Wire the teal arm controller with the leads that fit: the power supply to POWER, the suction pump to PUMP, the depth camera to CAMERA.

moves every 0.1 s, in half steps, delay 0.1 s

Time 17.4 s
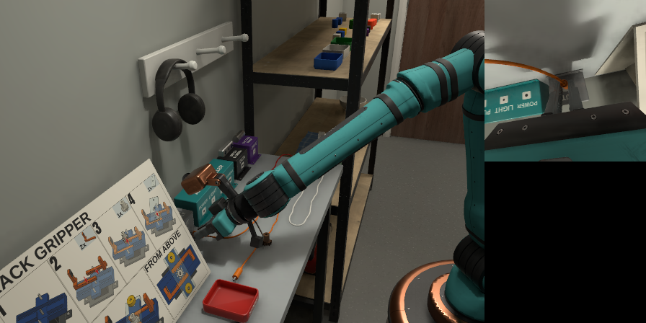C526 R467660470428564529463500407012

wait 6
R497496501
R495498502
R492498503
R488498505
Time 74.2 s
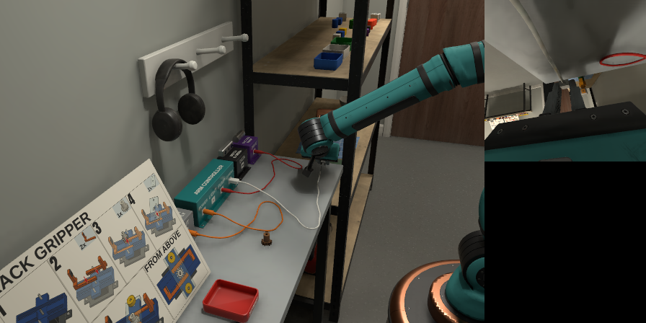C526 R562660565526569567407500536017

hold
hold
hold
hold
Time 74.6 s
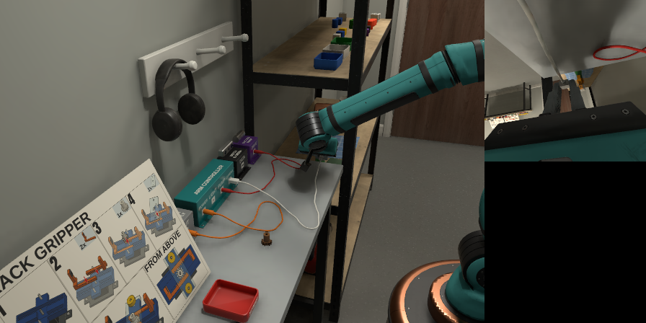C526 R561656565526569567407500536017

R487492500500488500500
R473486499500476500500
R456480497500462500500
R448478495500454500500
R442478494500450500500
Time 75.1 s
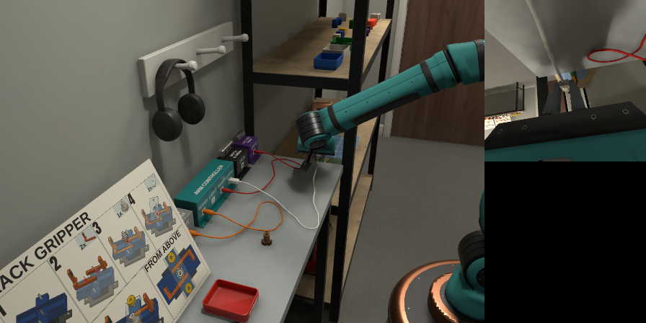C526 R557655565520569569404500527017

R439480495499448502500
R438484494499448502500
R435486495501448503500
R436490493501448503500
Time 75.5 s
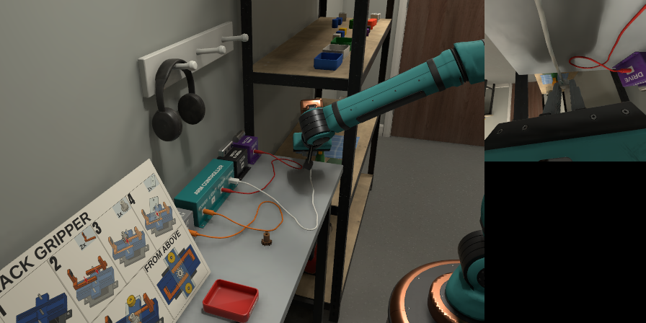C526 R546652564498570572400501496017

R436492493501448503500
R436494493499446502500
R436496493499446502500
R436498493499448502500
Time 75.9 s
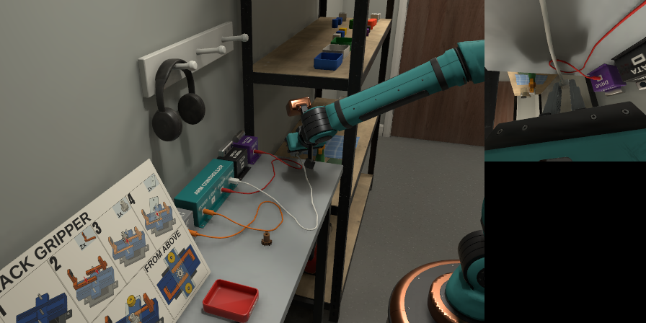C526 R537651563480569569404501472017

R436498493501448503500
R436500493501448503500
R437500491501448503500
R437502491499448502500
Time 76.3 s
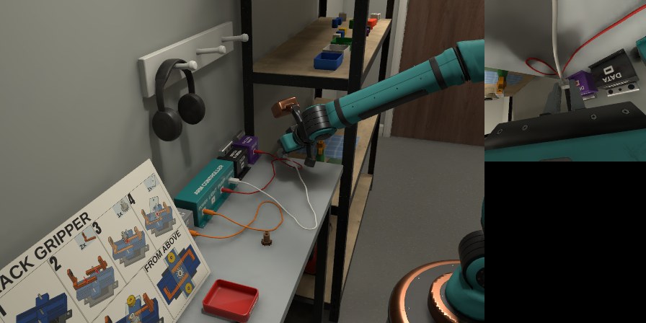C526 R527651562461569561416500446017

R438504492499448502500
R439510491499448502500
R442514490499450502500
R451516490499456502500
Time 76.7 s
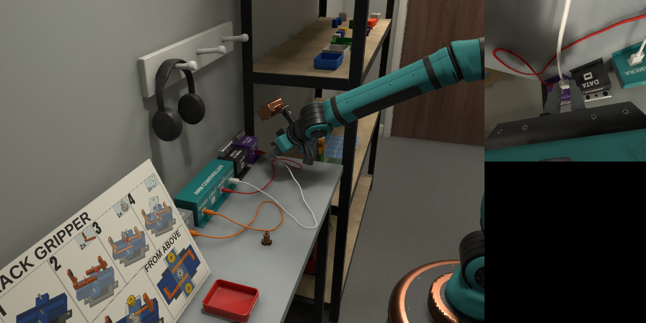C526 R517653561446570547434500425017

R462514491499464502500
R472516492499470502500
R474516493499474502500
R465520497502480501500
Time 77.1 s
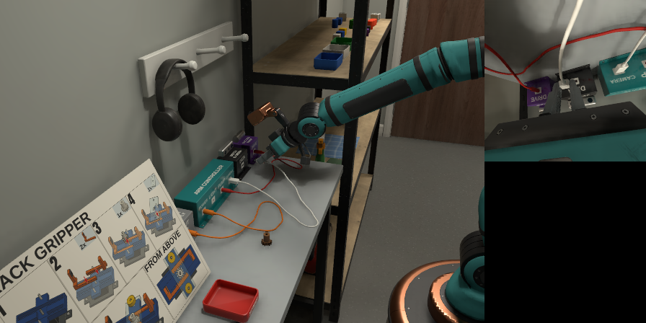C526 R510655559437570534452500412017

R455522503502484501500
R460520506
R475512505500494500500
hold
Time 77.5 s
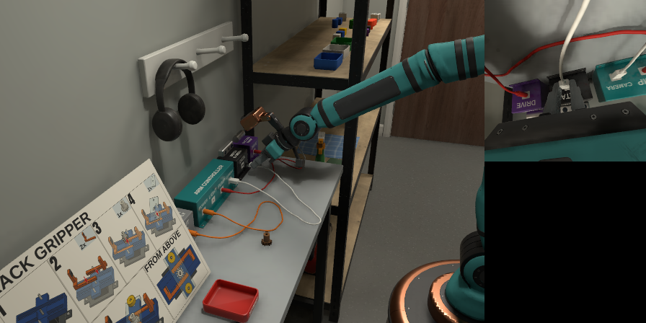C526 R503659559434569528461500408017

hold
hold
R503498499
hold
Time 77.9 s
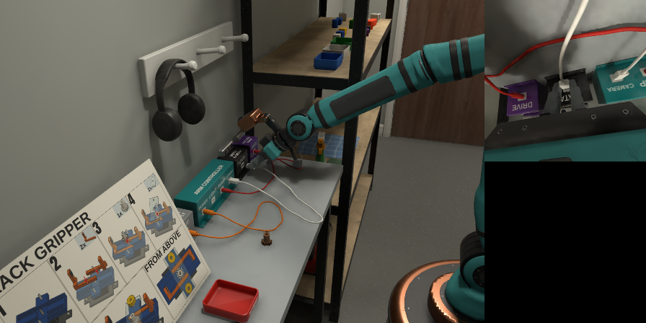C526 R502660559433570527462500407017

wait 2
R500498500
R497498501
R493498501
R490498502
R487496502
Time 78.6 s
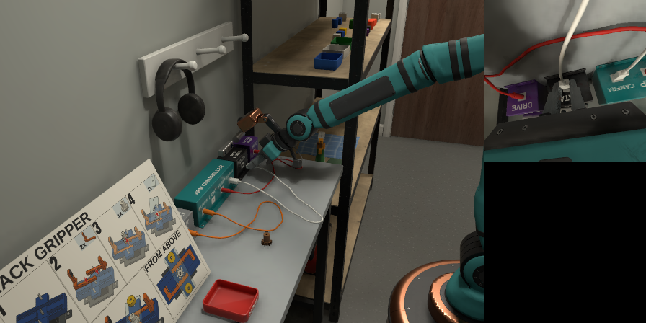C526 R502660560433570527462500407017

R486496504
R486496506
R485498508
R485498508
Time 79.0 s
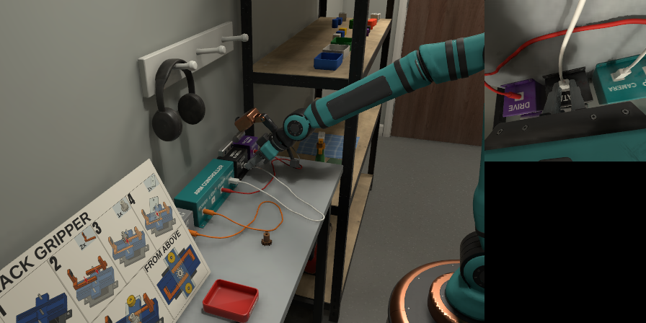C526 R500660560434570527462500407017

R483498507
R486498506501500503500
hold
hold
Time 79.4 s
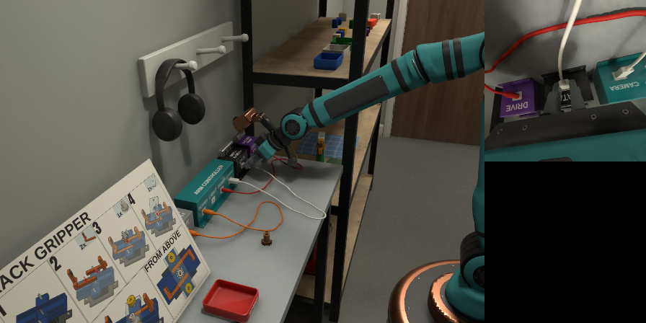C526 R499660561434570527462500407017

hold
R497498501
R503498499
R505498498
hold
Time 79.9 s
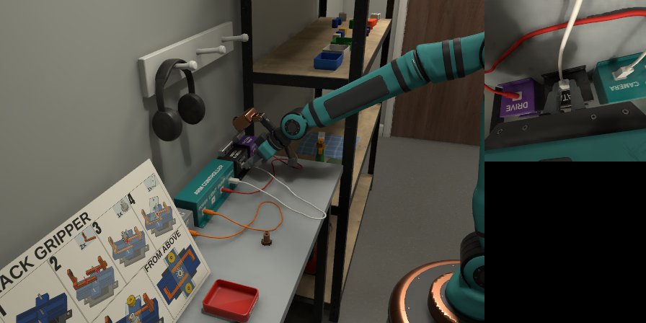C526 R499660561434570527462500407017

hold
hold
R503496499500500500517
hold
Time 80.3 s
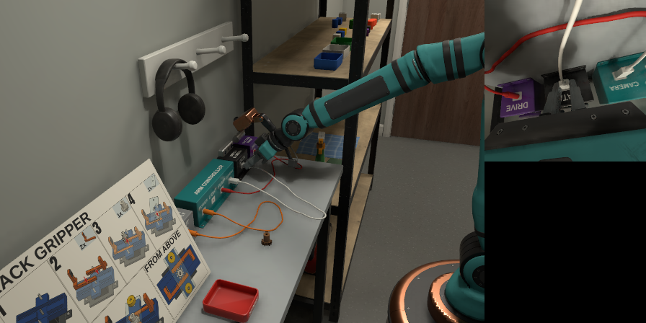C526 R499660561433569527462500407017

hold
R503494499
R514478494
R529456488
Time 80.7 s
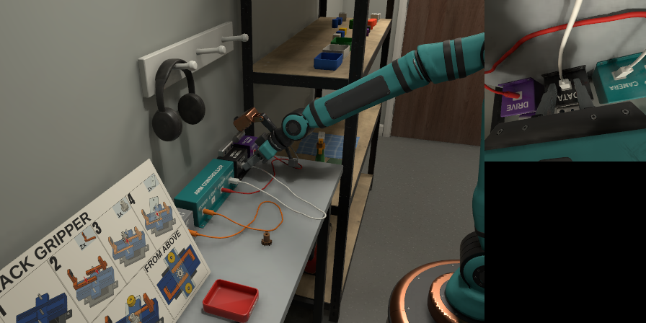C526 R499660561433569527462500407034

R546428481
R557408478
R563398475
R564398473
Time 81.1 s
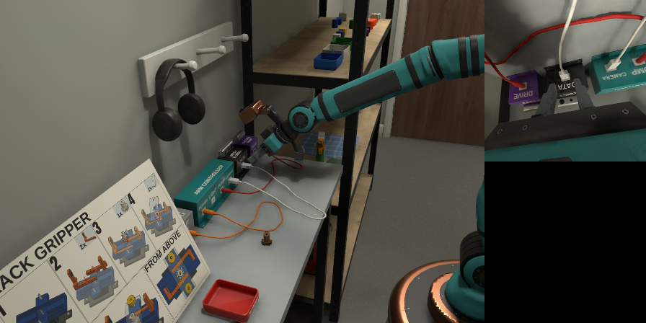C526 R504651558433569527462500407034

R559406474
R550422479
R534448486
R519472494
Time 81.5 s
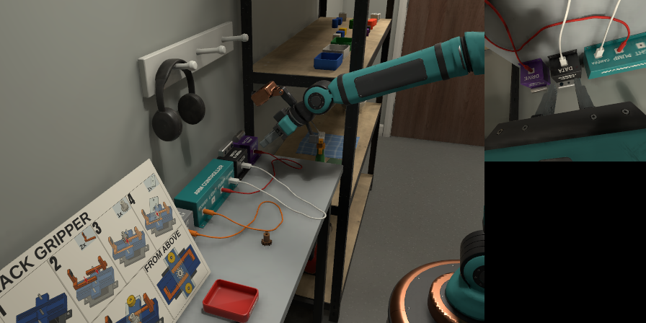C526 R514636554433569527462500407034

hold
hold
hold
hold
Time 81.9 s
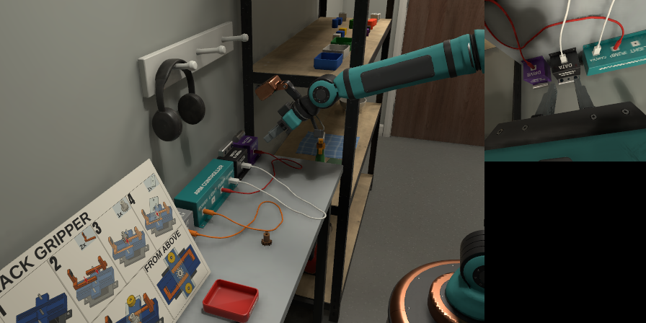C526 R516633554433569527462500407034

hold
hold
hold
hold
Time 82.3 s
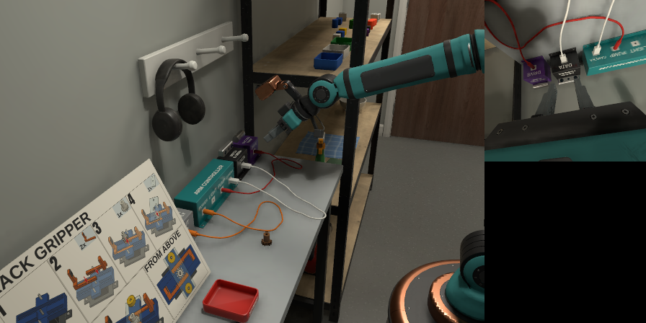C526 R516633554433569527462500407034

hold
hold
hold
hold
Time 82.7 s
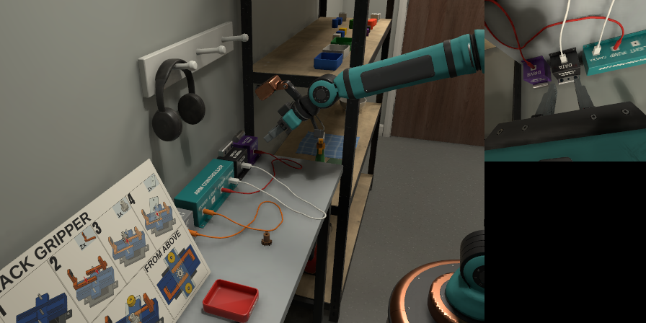C526 R516633554433569527462500407034

done
